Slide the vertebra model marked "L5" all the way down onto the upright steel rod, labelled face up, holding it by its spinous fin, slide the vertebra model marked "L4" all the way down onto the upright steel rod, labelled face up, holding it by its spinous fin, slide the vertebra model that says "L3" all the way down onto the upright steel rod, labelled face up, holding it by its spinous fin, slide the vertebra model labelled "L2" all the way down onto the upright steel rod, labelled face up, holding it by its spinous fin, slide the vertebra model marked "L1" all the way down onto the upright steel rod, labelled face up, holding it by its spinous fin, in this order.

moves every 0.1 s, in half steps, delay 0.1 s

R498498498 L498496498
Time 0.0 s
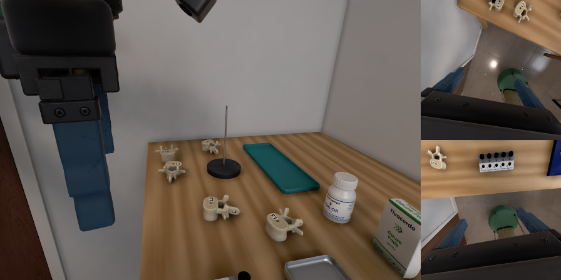C521 R477528296500600500536500407110e503488173 L419521397500600500536500407110e299503403

R498492498 L496492497
R498478498e499484508 L496478497e510486500
R499460496e499464508 L498460498e510468500
R499448496e499454506 L498448498e512456500
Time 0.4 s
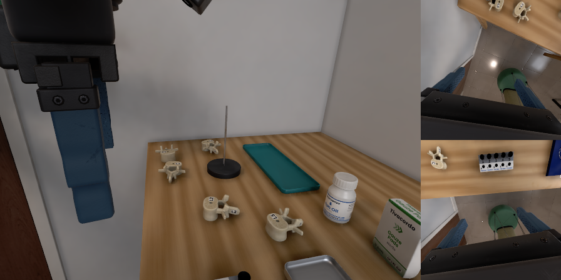C521 R477524296500600500536500407110e503484173 L420517397500600500536500407110e299499404

R497450495e499456508 L497450495e512460500
R498456498e499460508 L497456495e510464500
R498470498e499472508 L498470498e510476500
hold
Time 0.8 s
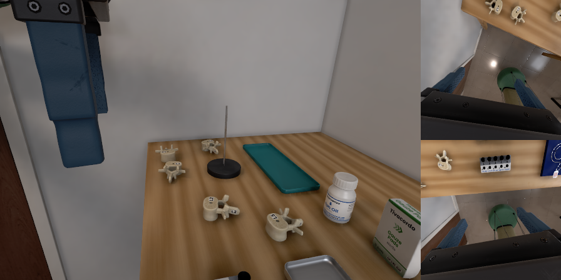C521 R476515296500600500536500407110e503476173 L419509397500600500536500407110e299490403

hold
R500498498
hold
hold
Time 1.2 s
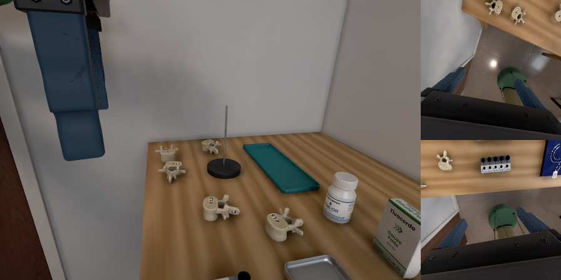C521 R477515296500600500536500407110e503476173 L420509397500600500536500407110e299490403

L497496495
L503502496
L515514497500498498500
L529526497499498496500
L545538496499496496500
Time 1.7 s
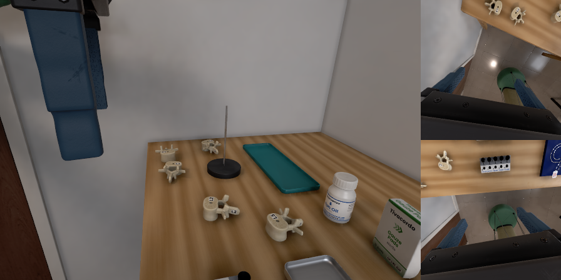C521 R477515296500600500536500407110e503476173 L422511397500600500537500407110e301493403

L558548493499496496500e557544490
L569554489499498494500e563544489
L579560482501498492500e574548485
L586562475501498492500e580548485
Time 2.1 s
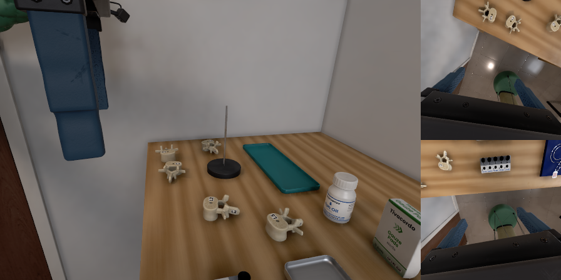C521 R477515296500600500536500407110e503476173 L437524395504600499539497408110e312501401

L593560471503500493500e587546482
L596558467503502493500e589542480
L590550464505502493500e587534482
L586546463505502493500e583530481
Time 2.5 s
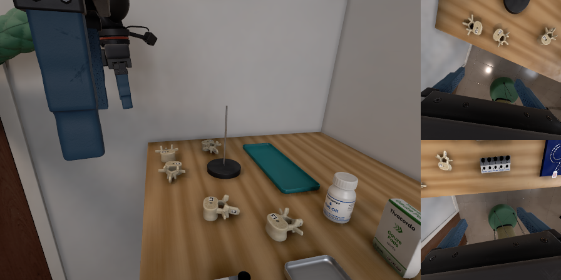C521 R477515296500600500536500407110e503476173 L456537389508600501538497408110e328508398

L578534466505504493500e577524482
L562526471505504495500e566518484
L546518474505502495500e553514488
L528508483e536508491
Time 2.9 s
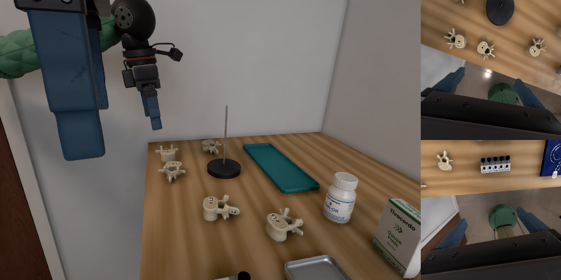C521 R477515296500600500536500407110e503476174 L469543384511599504537499407110e339512395

hold
hold
L498498498
hold
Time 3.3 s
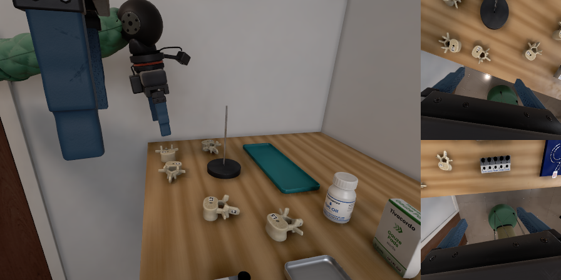C521 R476515296500600500536500407110e503476174 L472544383512599504537499407110e341512395

hold
hold
hold
L494494497
L494492497
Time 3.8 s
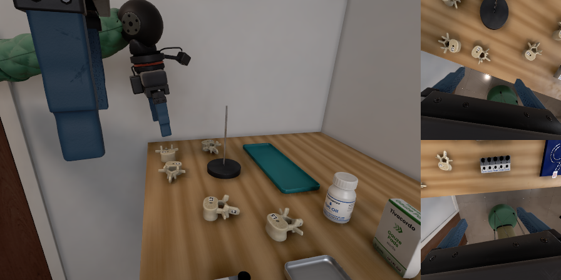C521 R477515296500600500536500407110e503476174 L472544382512599504537499407110e341512395

hold
hold
hold
L514500490500500502460
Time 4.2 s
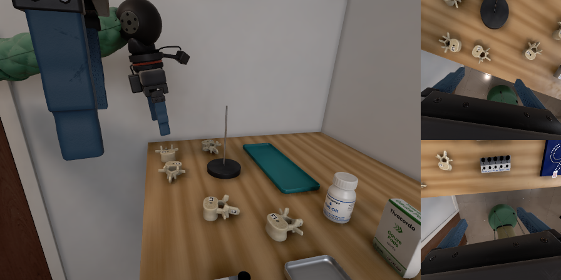C521 R477515296500600500536500407110e503476174 L471544382512599504537499407110e341512395

L530504479499500504460
L560514464499500508460
L586520453496498511460
L608526443495500513460
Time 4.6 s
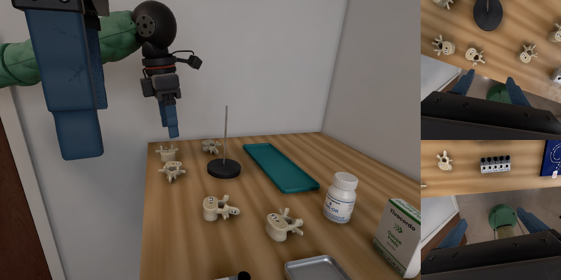C521 R476515296500600500536500407110e503476174 L483547377507600502537500407057e355515390

L619526441495500513469
L621530439496502511500
L622532437496502509500
L622536437499504506500
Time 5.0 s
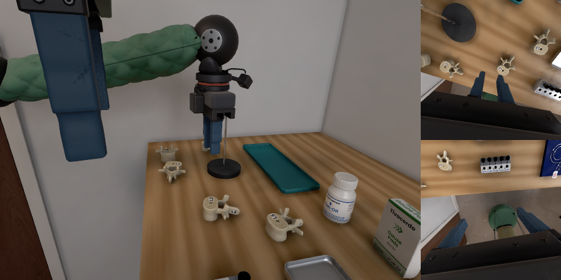C521 R477515296500600500536500407110e503475174 L508554365498600498536499407026e384518376

L619536441499504504500
L620540437499504504500
L617540439499502504500
L610538443499502504500
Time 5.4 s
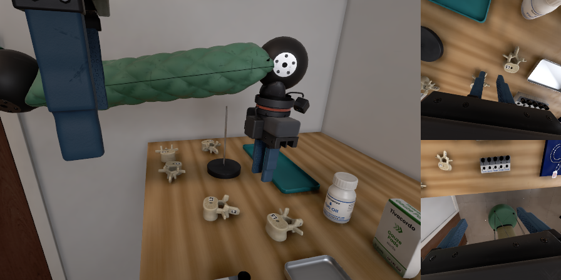C521 R477515296500600500536500407110e503475174 L536564351492600497534500406026e410514359

L594534453500504502500
L559532468
L525530484
L503518496
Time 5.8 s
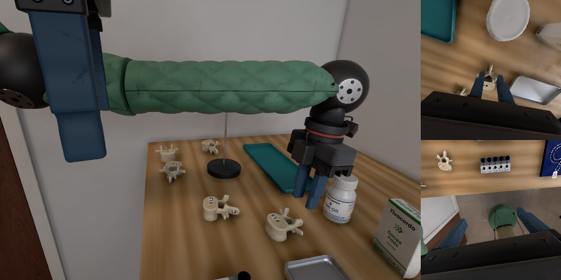C521 R477515296500600500536500407110e503475174 L548571346491600497532500405026e424509347

R496496501 L498504500
hold
hold
hold
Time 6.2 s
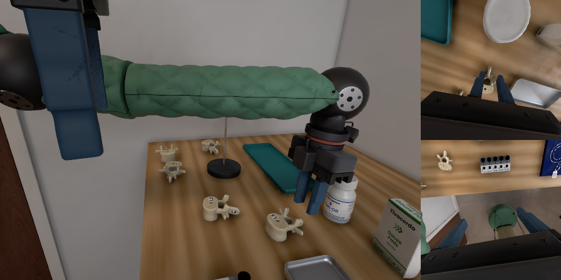C521 R477515296500600500536500407110e503475174 L548572346492600497532500405026e424509346

R498498498 L498496498
hold
hold
hold
hold
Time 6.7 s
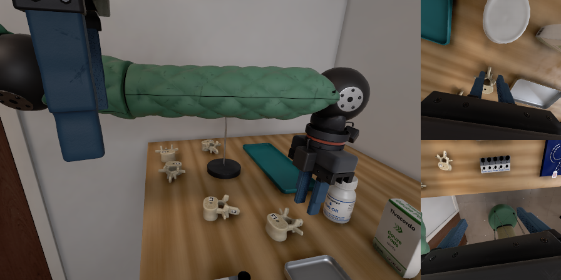C521 R477515296500600500536500407110e503475174 L548572346492600497532500405026e424509346

L496506501
L494518501
L490534500
L490542500
L490538498
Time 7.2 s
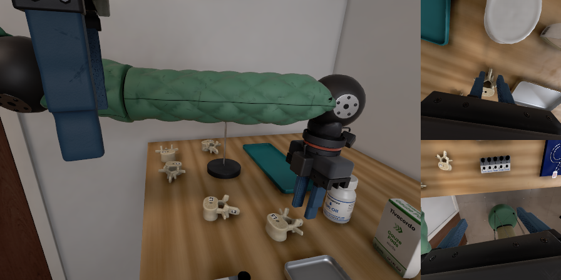C521 R477515296500600500536500407110e503475174 L546578346492600497532500405026e423511345

L494526497
L496512497
hold
hold
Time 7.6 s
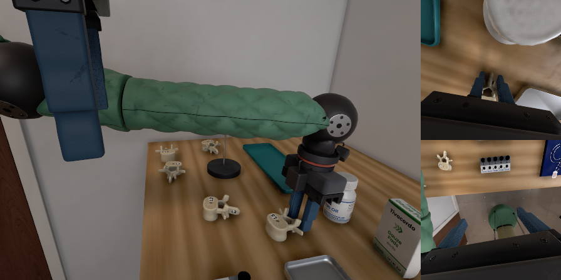C521 R477515296500600500536500407110e503475174 L546582346492600497532500405026e423512344

hold
L496496499500500500473
hold
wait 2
L498496498
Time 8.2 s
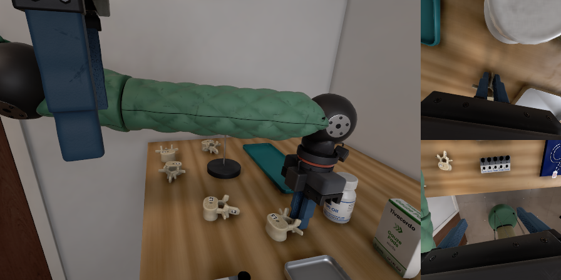C521 R477515296500600500536500407110e503475174 L546582346492600497532500405006e423512344

hold
L498488498
L498474498
L496456501500502500500e520474502
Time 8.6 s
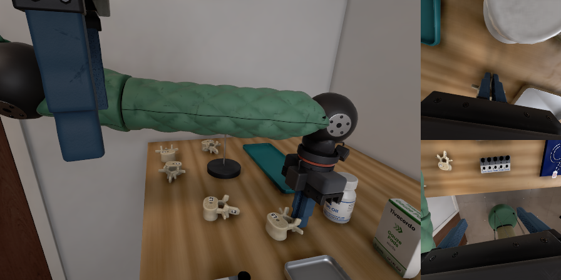C521 R477515296500600500536500407110e503475174 L546580346492600497532500405006e423512345

L492442509500504500500
L484432521500510500500
L475434534500516502500
L464430550500524502500
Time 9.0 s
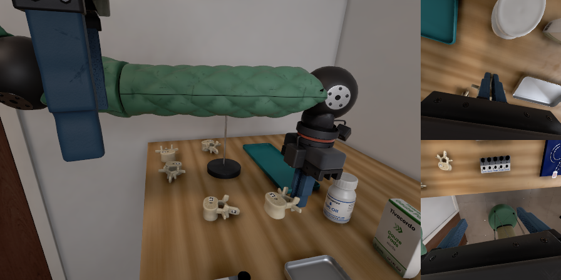C521 R477515296500600500536500407110e503475174 L543569350492600498526500403006e420509352

L455416569500534500500
L449408578500540500500
L444406581498542500500
L441408585500544502500
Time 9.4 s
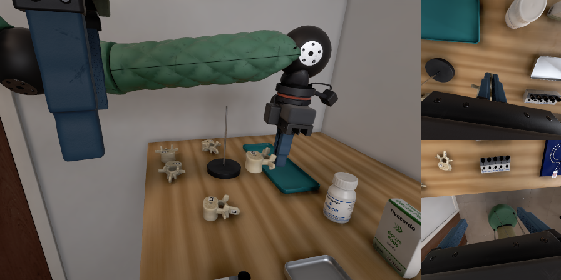C521 R477515296500600500536500407110e503475174 L534551365492600500499500400006e410505367

L439412586500546502500
L442418581500544502500e468452561
L448428572500538500500
L459438555500530500500
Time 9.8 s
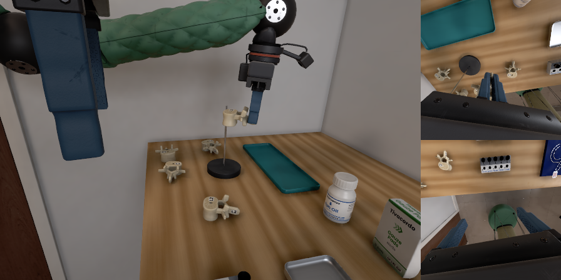C521 R477515296500600500536500407110e503476174 L521534384493600503466500406006e400496382

L471456537500520502500
L483476517500512502500
L493488505
hold
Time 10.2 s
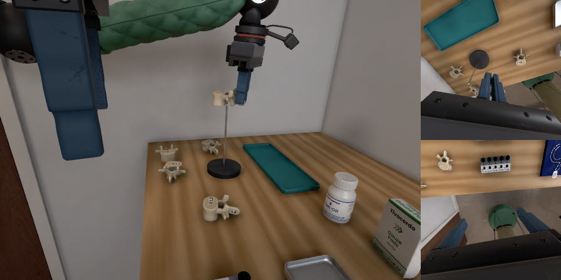C521 R477515296500600500536500407110e503476174 L518530388492600503459500409006e396493386

hold
hold
hold
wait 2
L499496496
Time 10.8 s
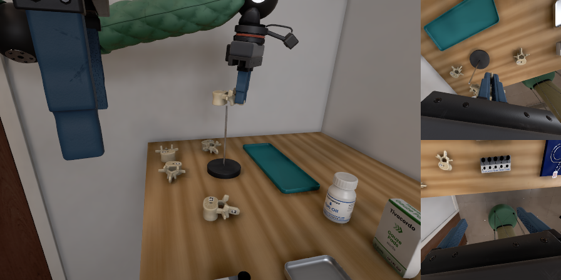C521 R476515296500600500536500407110e503476174 L518530388492600503460500409006e396493386

hold
hold
hold
L501496504
L506496513
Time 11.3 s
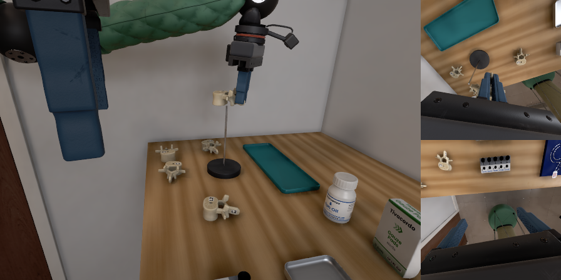C521 R477515296500600500536500407110e503476174 L518530388492600503459500409006e396493386

L511494527
L518496536
L519496540
L518500536
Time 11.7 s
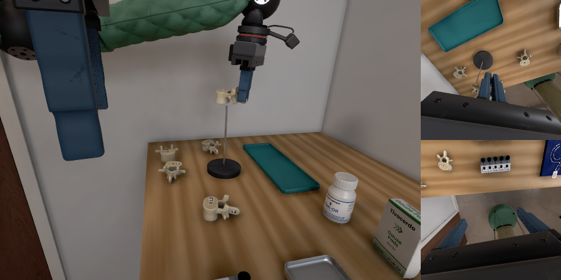C521 R477515296500600500536500407110e503476174 L522530396492600503460499409006e400491386

L510504522
L502508511
L498506502
hold
